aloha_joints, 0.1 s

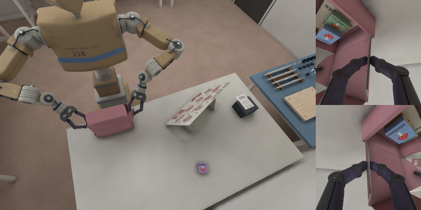R joints 70 45 -78 113 -48 -24 13, 460 -124 164, 47 51 -72, -65 76 11, 0, tips 0 -8 145, 0 6 146. L joints 66 50 -73 117 -50 -25 14, 453 159 163, 49 -48 -73, 60 79 -11, 0, tips 0 9 145, 0 -6 146. Torso joints 519. Base. Camera 892 170 1023, -46 15 -88, 28 96 2
[1.151, 0.880, -1.275, 2.041, -0.867, -0.436, 0.238, 0.00, 0.000, 0.009, 0.145, 0.000, -0.006, 0.146, 1.222, 0.779, -1.358, 1.975, -0.837, -0.425, 0.235, 0.00, 0.000, -0.008, 0.145, 0.000, 0.006, 0.146, 0.519, 0.000, 0.000, 0.000]

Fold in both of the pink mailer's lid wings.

[1.115, 0.850, -1.271, 2.095, -0.853, -0.567, 0.407, 0.00, 0.000, -0.002, 0.141, 0.000, 0.008, 0.140, 1.188, 0.744, -1.351, 2.026, -0.838, -0.557, 0.414, 0.00, 0.000, 0.003, 0.140, 0.000, -0.007, 0.140, 0.519, 0.000, 0.000, 0.000]
